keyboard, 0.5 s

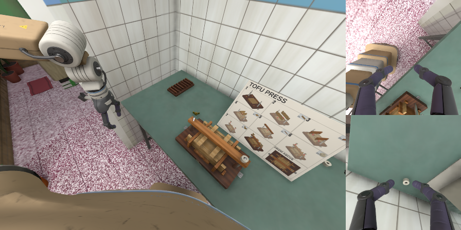R 716 511 103, 9 95 30, -96 0 29, 40, tips 0 -28 146, 0 28 146. L -246 420 307, 0 100 -1, 7 1 100, 46, tips 0 32 145, 0 -31 146. Base. Head 14 52. Camera 596, 0 78 62, 100 0 0

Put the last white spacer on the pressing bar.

R> d5 f43 w49 q1 x1 B 0 0 -0.1
